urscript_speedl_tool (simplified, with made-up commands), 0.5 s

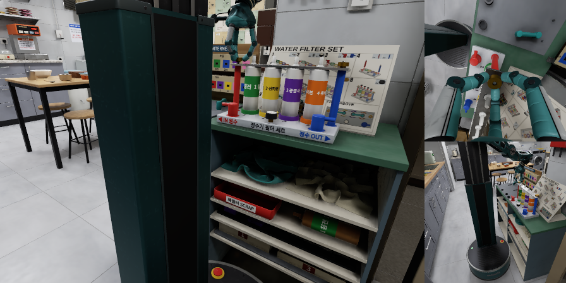R 91 4 859, 0 100 0, 73 0 68, 27, tips 0 -22 153, 18 11 153, -19 11 152. Base. Camera 983, 1 35 94, 100 -2 0

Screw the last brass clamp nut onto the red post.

speedl(in_tool([-0.001, 0.000, 0.002, -0.01, -0.01, 1.84]), a=5)
rq_move(245)
set_thumb([0.000, 0.035, -0.017])
set_index([-0.042, -0.024, -0.024])
set_middle([0.043, -0.025, -0.027])
set_base([0.000, 0.000, 0.000])
